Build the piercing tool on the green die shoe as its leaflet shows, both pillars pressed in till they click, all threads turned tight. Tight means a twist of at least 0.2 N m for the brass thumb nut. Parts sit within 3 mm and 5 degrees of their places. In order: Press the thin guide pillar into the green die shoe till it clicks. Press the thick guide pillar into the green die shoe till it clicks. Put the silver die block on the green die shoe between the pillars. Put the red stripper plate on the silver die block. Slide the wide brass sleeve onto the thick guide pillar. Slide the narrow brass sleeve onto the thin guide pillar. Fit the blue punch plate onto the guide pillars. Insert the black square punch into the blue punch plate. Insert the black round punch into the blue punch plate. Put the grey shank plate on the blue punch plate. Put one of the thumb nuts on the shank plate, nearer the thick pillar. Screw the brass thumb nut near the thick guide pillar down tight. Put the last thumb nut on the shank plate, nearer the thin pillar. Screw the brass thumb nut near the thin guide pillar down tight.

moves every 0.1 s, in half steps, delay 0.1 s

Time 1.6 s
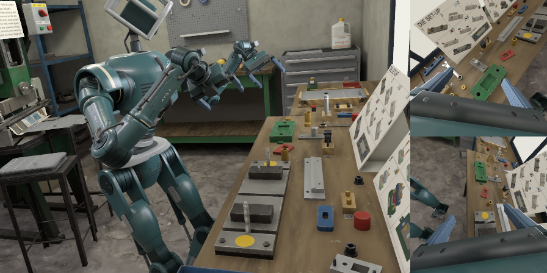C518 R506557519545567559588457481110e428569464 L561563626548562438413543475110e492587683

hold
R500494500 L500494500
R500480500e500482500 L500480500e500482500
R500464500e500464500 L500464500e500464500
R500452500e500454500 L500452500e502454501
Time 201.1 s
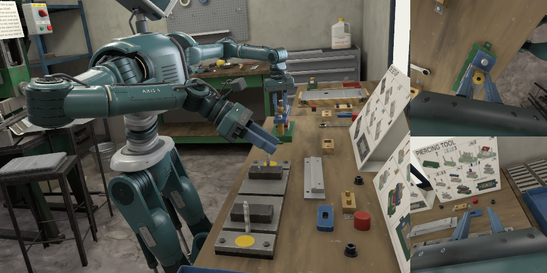C518 R528570435577559476470501404038e418527416 L563593605499600499400499501026e516531662

hold
L501502502
L500506500
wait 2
L501506502499542498500
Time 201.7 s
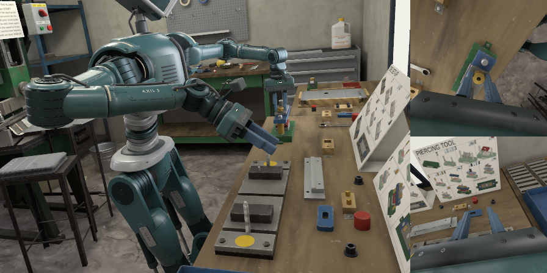C518 R528569435577559476470501404038e418527416 L563593605499600499400499501026e516531662

L501506502501586498500
L501506502501604498500
L500506500502606499500
L501506502502606499500e502494499
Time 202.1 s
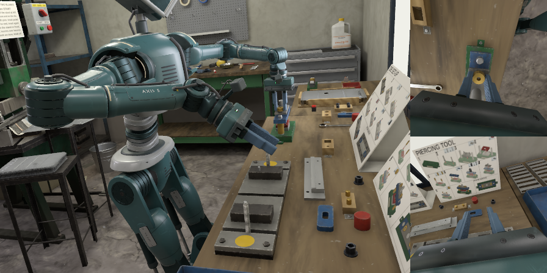C518 R528570435577559476470501404038e418527416 L563593605499600499417500556026e516532662

L499506502499606498500
L499506502501606498500
L499506502502604499500
L499506502502606499500
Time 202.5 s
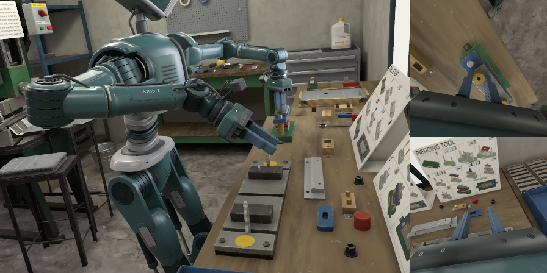C518 R528570435577559476470501404038e418527416 L563593605500600499480501598026e516531662

L499506502502606499500
L499506502502606499500
L499506504502606499500e499494502
L499506504502604499500
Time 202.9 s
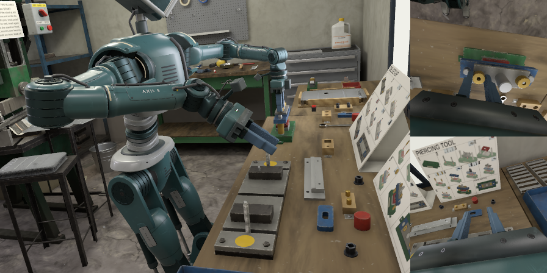C518 R528570435577559476470501404038e418527416 L563593605500600499554501584026e516531662

L499506504502606499500
L499506504502606499500
L499506504503606497500
L499506504503606497500
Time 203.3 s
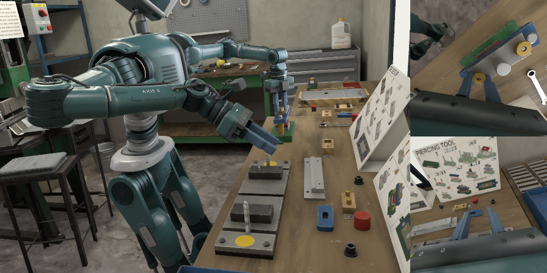C518 R528570435577559476470501404038e418527416 L563593605499600499597501523026e516531662

L502506506502604499500
L502506506502604499500e499494502
L502506506501606498500
L502506506501606498500
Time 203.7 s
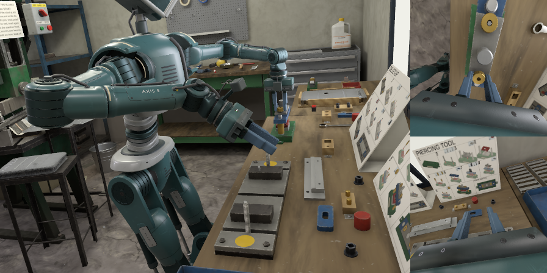C518 R528569435577559476470501404038e418527416 L563593605499600499586500449026e516530662

L502506506501606498500
L501506504501606498500
L503506503501606498500
L503506503501606498500
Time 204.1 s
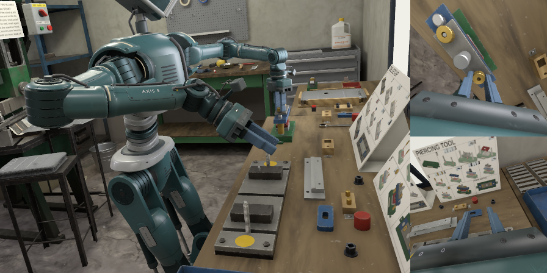C518 R528569435577559476470501404038e418527416 L563593605499600499526500403026e516531662

L503506503501606498500e499494502
L503506503499606498500
L503506503499598498500
L503506503499562498500
